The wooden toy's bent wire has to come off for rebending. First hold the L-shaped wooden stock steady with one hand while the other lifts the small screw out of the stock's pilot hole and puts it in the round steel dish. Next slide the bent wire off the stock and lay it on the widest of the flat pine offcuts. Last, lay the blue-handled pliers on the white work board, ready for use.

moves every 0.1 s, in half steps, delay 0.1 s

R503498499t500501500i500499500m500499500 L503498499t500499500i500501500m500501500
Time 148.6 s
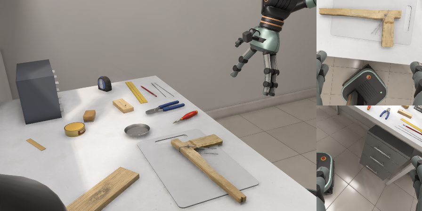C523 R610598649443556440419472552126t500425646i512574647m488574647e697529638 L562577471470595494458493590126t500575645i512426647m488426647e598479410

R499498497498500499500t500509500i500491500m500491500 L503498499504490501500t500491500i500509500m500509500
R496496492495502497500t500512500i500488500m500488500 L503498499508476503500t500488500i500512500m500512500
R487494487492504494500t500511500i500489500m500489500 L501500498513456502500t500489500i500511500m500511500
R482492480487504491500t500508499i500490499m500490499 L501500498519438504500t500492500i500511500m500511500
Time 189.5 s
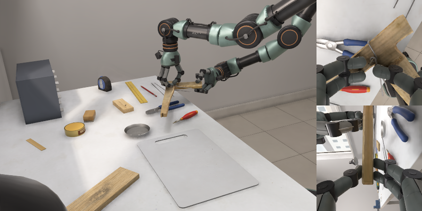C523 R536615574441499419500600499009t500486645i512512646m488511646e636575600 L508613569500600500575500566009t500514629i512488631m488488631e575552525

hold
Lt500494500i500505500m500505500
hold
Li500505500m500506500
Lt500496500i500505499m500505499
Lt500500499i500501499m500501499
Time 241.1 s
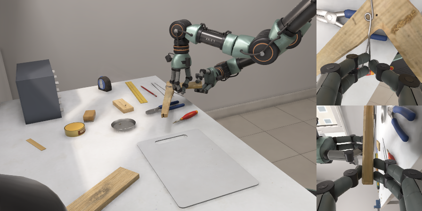C523 R536615574441499419500600499009t500486645i512512646m488512646e636575600 L518613557498600495575505566000t500507645i512493647m488493646e587565521

L505498503500484500500
L505498496499482502500
L507498490497478501500
L507498486498476499500
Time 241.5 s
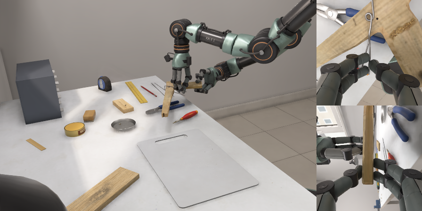C523 R536615574441499419500600499009t500486645i512512646m488511646e636575600 L518613558499600494565505575000t500507645i512493647m488493646e588565522

L508496481500474500500
L507498476500474500500
L506498473498476499500
L505498472498480499500
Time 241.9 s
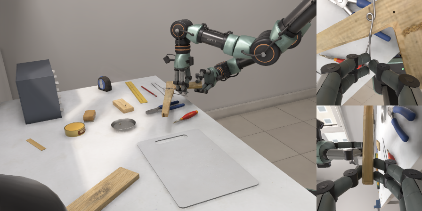C523 R536615574441499419500600499009t500486645i512512646m488511646e636575600 L520613554500600493551506586000t500507645i512493647m488493646e588567519

L503498475499484502500
L501498477
L501498484500498500500
hold
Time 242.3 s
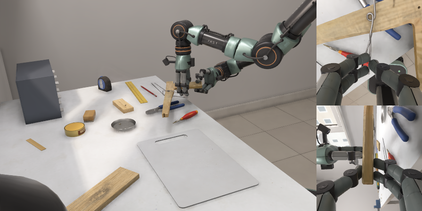C523 R536615574441499419500600499009t500486645i512512646m488511646e636575600 L520612549500600493542506590000t500507645i512493647m488493646e589569517

hold
hold
L500498493
L498496482
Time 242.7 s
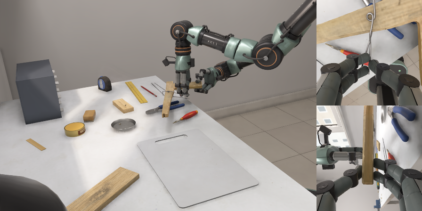C523 R536615574441499419500600499009t500486645i512512646m488512646e636575600 L520612548501600493542506590000t500507645i512493646m488493646e589569516

L498498467
L499498456
L497498444t500498499
L495498436t500497499
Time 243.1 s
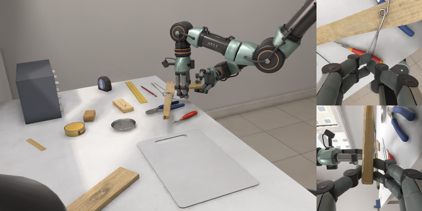C523 R536615574441499419500600499009t500486645i512512646m488512646e636575600 L519612540501600493542506590000t500505644i512495646m488495645e589571510

L494498431i500503499
L495500429
L496498427
L496498427
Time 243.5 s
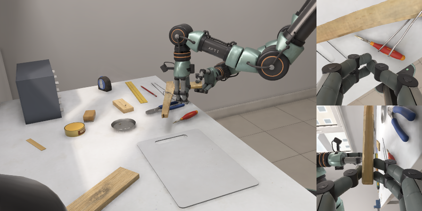C523 R536615574441499419500600499009t500486645i512512646m488512646e636575600 L517613525501600493542506590000t500504644i512496646m488495645e588574498

L495498429m500503499
L496498427t500499500i500501500m500501500
L496498427t500499500
L495498426t500499500
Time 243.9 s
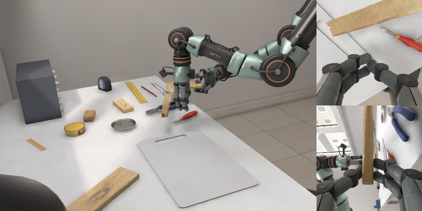C523 R536615574441499419500600499009t500486645i512512646m488512646e636575600 L516612510501600493542506590000t500505645i512495646m488495646e587575485

L494498428
L495498429
L496498427
L495498429500498500500
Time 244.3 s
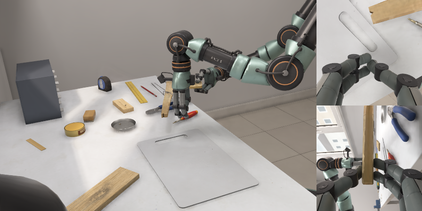C523 R536615574441499419500600499009t500486645i512512646m488512646e636575600 L515613495501600493542506590000t500505645i512495646m488495646e586573470

L494498428502494501500
L491498431507488505500
L488498433511480505500
L482496434515474506500
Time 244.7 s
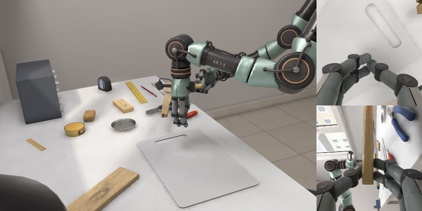C523 R536615574441499419500600499009t500486645i512512646m488512646e636575600 L512613481499600497535503594000t500505645i512495646m488495646e586568454

L479496439519470508500
L475498444519468508500
L472498449520466509500
L470498452520466509500
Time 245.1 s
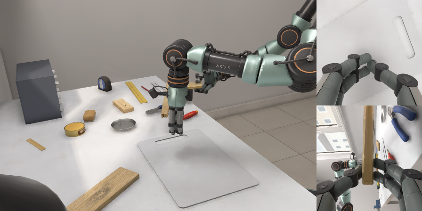C523 R536615574441499419500600499009t500486645i512512646m488512646e636575600 L506613469493599510513491599000t500505645i512495646m488495646e587559440

L468496454519466511500
L467498456518468510500
L467498460519468508500
L464498463520466509500
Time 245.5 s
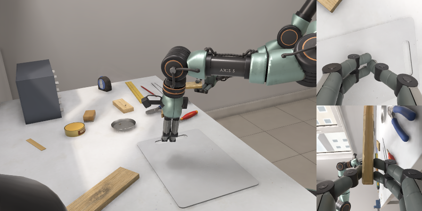C523 R536614574441499419500600499009t500486645i512512646m488512646e636575600 L499613460484596521490477597000t500505645i512495646m488495646e587553433

L463500465519466511500
L464502468519466511500
L464500471520466509500
L463500472520466509500
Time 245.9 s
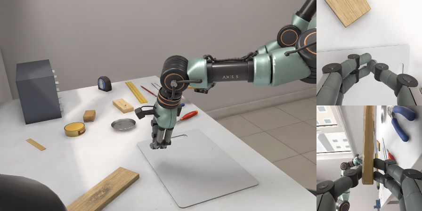C523 R536614574441499419500600499009t500486645i512512646m488512646e636575600 L490613453471591529469463587000t500505645i512495646m488495646e586550431

L466502475519466508500
L469502479519466508500
L469502479519466511500
L469502481519466511500
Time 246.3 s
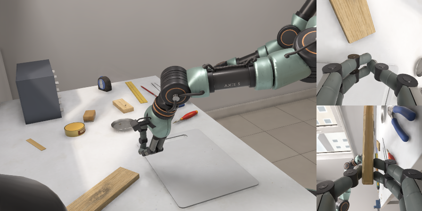C523 R536615574441499419500600499009t500486645i512512646m488512646e636575600 L482614448458585533452449571000t500505645i512495646m488495646e585550432

L471504482519466508500
L472504484519466508500
L476504486518466510500
L479506488519466511500
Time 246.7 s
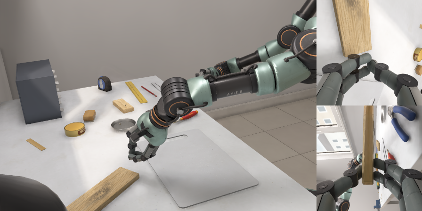C523 R536615574441499419500600499009t500486645i512512646m488512646e636575600 L476616444446577532440437550000t500505645i512495646m488495646e585552434

L481506489520466509500
L481504489519468508500
L482504490516472509500
L485504494513476506500
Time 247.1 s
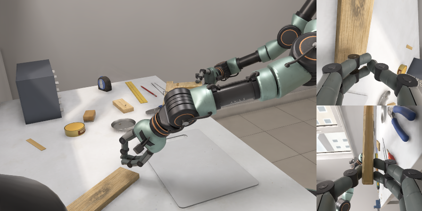C523 R536615574441499419500600499009t500486645i512512646m488512646e636575600 L471617442434570529436428526000t500505645i512495646m488495646e585554435

L489502495508484506500
L492500494505490503500
L497500498
hold
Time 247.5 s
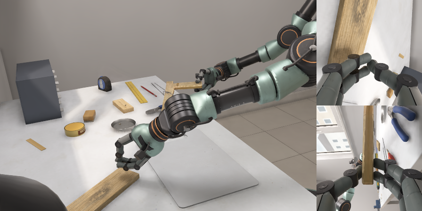C523 R536615574441499419500600499009t500486645i512512646m488512646e636575600 L468618441430567526435426517000t500505645i512495646m488495646e584555437

hold
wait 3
L504494501
hold
hold
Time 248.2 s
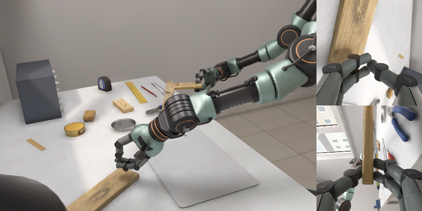C523 R536615574441499419500600499009t500486645i512512646m488512646e636575600 L468618441430567526435426517000t500505645i512495646m488495646e585555437

hold
L505496506497504501500t500501500i500500499m500499500
L507494515496508502500t500509501i500491501m500491501
L510490521493512503500t500517501i500486500m500482501
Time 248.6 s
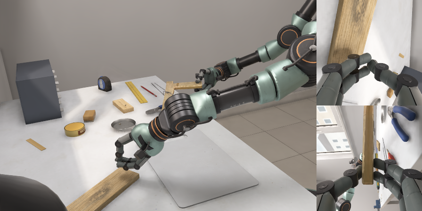C523 R536615574441499419500600499009t500486645i512512646m488512646e636575600 L469618442431567527436426520000t500507645i512494646m488493646e585555437

L512486528492518502500t500521501i500480501m500480501
L517484538489526502500t500515500m500486500
L519482547488530504500
L520480552485532504500
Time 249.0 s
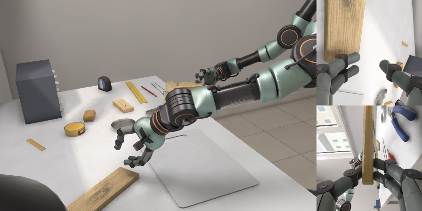C523 R536615574441499419500600499009t500486645i512512646m488512646e636575600 L472616449435568533442427536035t500527646i512475647m488475647e587555435

L520480555484536506500
L520480555484536506500
L522480556483536503500
L522478556483536503500
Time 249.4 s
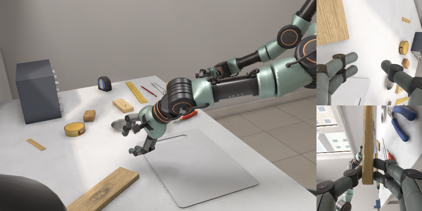C523 R536615574441499419500600499009t500486645i512512646m488512646e636575600 L475612461442570540456431557037t500528646i512474647m488474647e588555434

L522480556485536504500
L520480555485536504500
L520480555482536505500
L520480555482536505500
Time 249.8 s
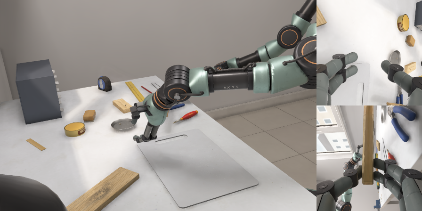C523 R536615574441499419500600499009t500486645i512512646m488512646e636575600 L480609473451574546476438575037t500528646i512474647m488474647e587556436

L522480556485536504500
L521478558485536504500
L521478558485536504500
L520480555485536504500
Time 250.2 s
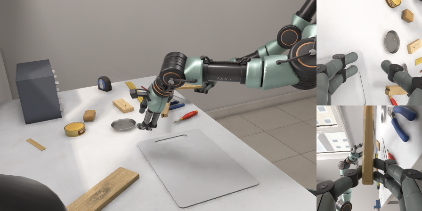C523 R536615574441499419500600499009t500486645i512512646m488512646e636575600 L484605484460578548498447584037t500528646i512474647m488474647e585558440

L520480555483536503500
L519482557483536503500
L520482560482536505500
L521484558484534506500
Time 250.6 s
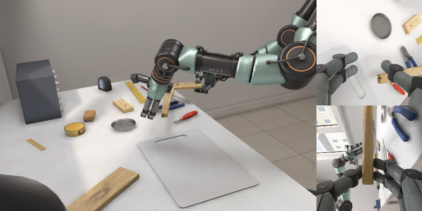C523 R536615574441499419500600499009t500486645i512512646m488512646e636575600 L487602496471583548522457588037t500528646i512474647m488474647e582561448

L520488560485536504500
L518492558483536503500
L517494560483536503500
L518496563482536505500
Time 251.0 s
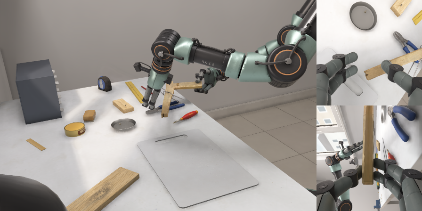C523 R536615574441499419500600499009t500486645i512512646m488512646e636575600 L491601508480588544546469583037t500528646i512474647m488474647e578564460

L516500562482534505500
L518500563483534503500
L517500560485536504500
L516500562485536504500
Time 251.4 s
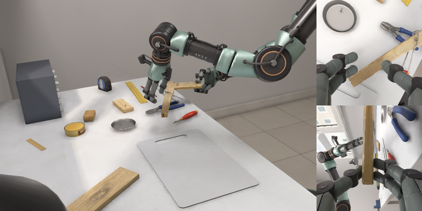C523 R536615574441499419500600499009t500486645i512512646m488512646e636575600 L494601521488592538566479572037t500528646i512474647m488474647e575566475

L516500562482536505500
L518500563482534505500
L518502563484534506500
L518500563484536506500
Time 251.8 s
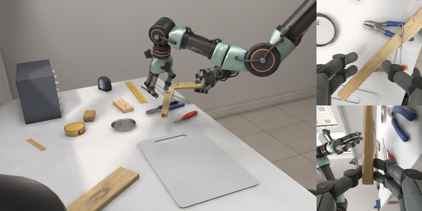C523 R536615574441499419500600499009t500486645i512512646m488512646e636575600 L497602533493596529583490555037t500528646i512474647m488474647e574566490

L518500563483536503500
L516500562483536503500
L518500563482536505500
L518502563484536506500
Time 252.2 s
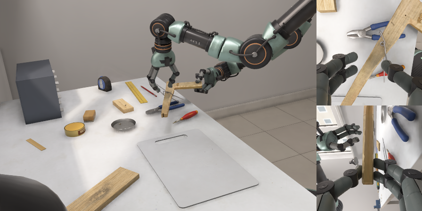C523 R536615574441499419500600499009t500486645i512512646m488512646e636575600 L500603546497598518595497531037t500528646i512474647m488474647e574563505

L519500561484534506500
L517502560484534506500
L516502557485534504500
L515504552486530503500
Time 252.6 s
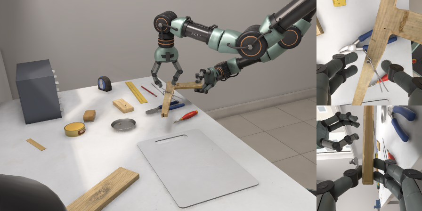C523 R536615574441499419500600499009t500486645i512512646m488512646e636575600 L503604559497600508600503507037t500528646i512474647m488474647e575558518

L512506542488524504500
L510508531491518503500
L509508523495514504500
L505504511
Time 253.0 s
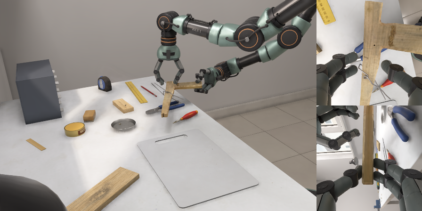C523 R536615574441499419500600499009t500486645i512512646m488512646e636575600 L505606566495600501600505492037t500528646i512474647m488474647e576554524

L503500502500502500500
hold
hold
hold
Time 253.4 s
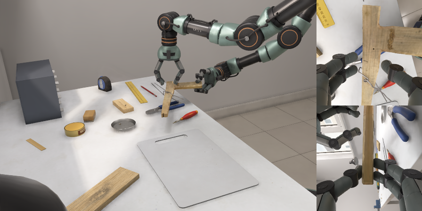C523 R536615574441499419500600499009t500486645i512512646m488512646e636575600 L505606566495600501599505491037t500528646i512474647m488474647e576554524

hold
L502498497
L502500497
hold
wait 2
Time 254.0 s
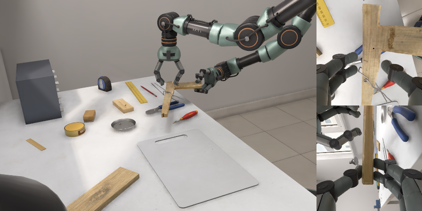C523 R536615574441499419500600499009t500486645i512512646m488512646e636575600 L505606566495600501599505491037t500528646i512474647m488474647e576554524

L502504497
L502510497
L504516498
L504518498
L503518495
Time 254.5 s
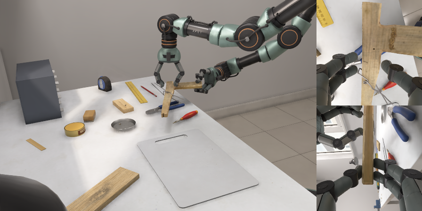C523 R536615574441499419500600499009t500486645i512512646m488512646e636575600 L505609566495600501599505491037t500528646i512474647m488474647e576555524

L501514491
L502508487
L502504482
L500500476
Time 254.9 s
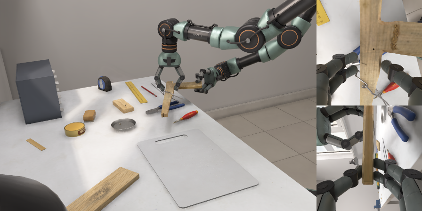C523 R536615574441499419500600499009t500486645i512512646m488512646e636575600 L505612564495600501599505491037t500528646i512474647m488474647e577556522

L500500468
L499498463
L500498461
L500498461
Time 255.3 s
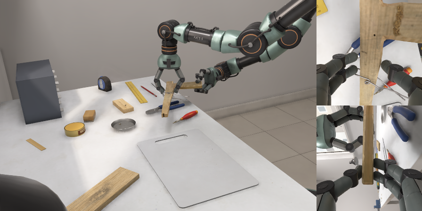C523 R536615574441499419500600499009t500486645i512512646m488512646e636575600 L505613558495600501599505491037t500528646i512474647m488474647e578560518

L498498457
L498498457
L499498456
L499498463
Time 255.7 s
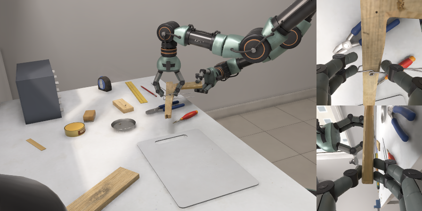C523 R536615574441499419500600499009t500486645i512512646m488511646e636575600 L504613549495600501599505491037t500528646i512474647m488474647e578563512

L500498468
L500498483
hold
hold
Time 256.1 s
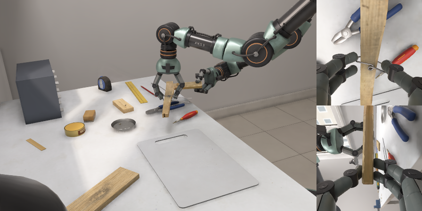C523 R536614574441499419500600499009t500486645i512512646m488512646e636575600 L503613544495600501599505491037t500528646i512474647m488474647e578564509

L503496499
hold
hold
L504498501501500498500
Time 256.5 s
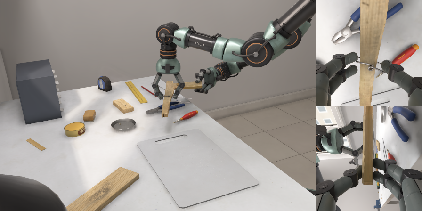C523 R536615574441499419500600499009t500486645i512512646m488512646e636575600 L503613544495600501599505491037t500528646i512474647m488474647e578564509

L506498502
L506498499
L505498496
L504498491
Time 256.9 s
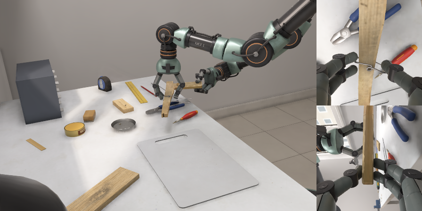C523 R536615574441499419500600499009t500486645i512512646m488512646e636575600 L504613544496600502600504491037t500528646i512474647m488474647e578565509

L502498482
L500498471
L498498460
L497498452
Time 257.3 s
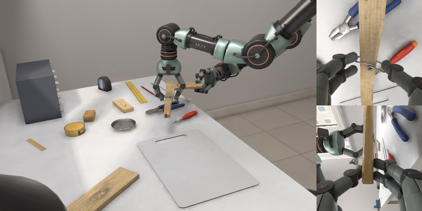C523 R536615574441499419500600499009t500486645i512512646m488511646e636575600 L504613540496600502600504491037t500528646i512474647m488474647e578566505

L497498447
L497498447
L497498447
L497498447
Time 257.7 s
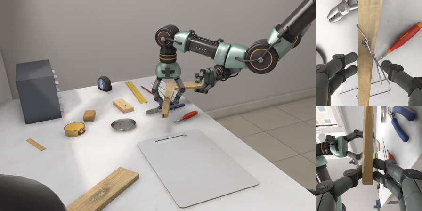C523 R536615574441499419500600499009t500486645i512512646m488512646e636575600 L503613529496600502600504491037t500528646i512474647m488474647e578568497

L497498447
L498498450
L500498454
L499498466
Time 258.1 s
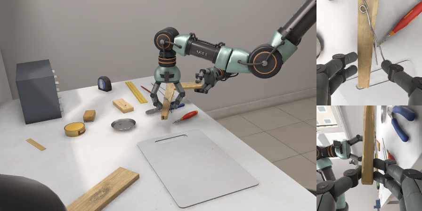C523 R536615574441499419500600499009t500486645i512512646m488512646e636575600 L502613518496600502600504491037t500528646i512474647m488474647e578569489

L500498476
L500492490
L500486500
L499476504
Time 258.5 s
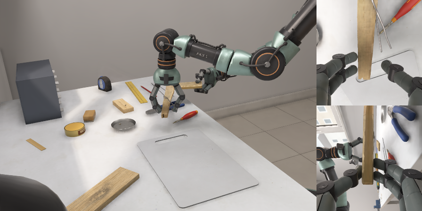C523 R536615574441499419500600499009t500486645i512512646m488512646e636575600 L501612514496600502600504491037t500528646i512474647m488474647e577569487

L501472503
L502472501
L503478499
L503486499
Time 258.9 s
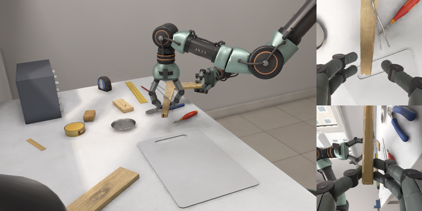C523 R536615574441499419500600499009t500486645i512512646m488512646e636575600 L501608514496600502600504491037t500528646i512474647m488474647e576568487

hold
hold
hold
hold
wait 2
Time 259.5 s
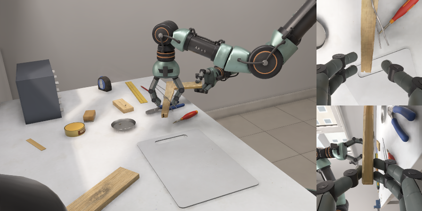C523 R536615574441499419500600499009t500486645i512512646m488512646e636575600 L501607514496600502600504491037t500528646i512474647m488474647e576568487

L503498502
hold
hold
hold
R502496497 L506498499499496502500t500491500i500510500m500508500
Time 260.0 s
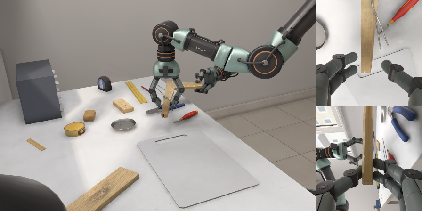C523 R536615574441499419500600499009t500486645i512512646m488512646e636575600 L501607515496600502600504491037t500528646i512474647m488474647e576568487

R502496494 L507498500498492506500t500497499i500503499m500502500
R500496490 L513498502498484511500t500489497i500509497m500508498
R497496486 L518498502497476512500t500495500i500506500m500505500
R496496485 L521498502497470515500t500497501i500504501
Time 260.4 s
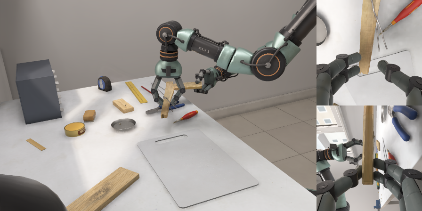C523 R535614572441499419500600499009t500486645i512512646m488512646e636575599 L503607515490600499599510502020t500518644i512482645m488481646e580571487

R494496484 L521498502496470517500t500498501i500503501m500503501
R496496485 L521500502495470518500m500501500
R498496489 L521500502495470518500t500488496i500509497m500508497
R502498494 L519504501496472517500t500499500i500501500m500502500
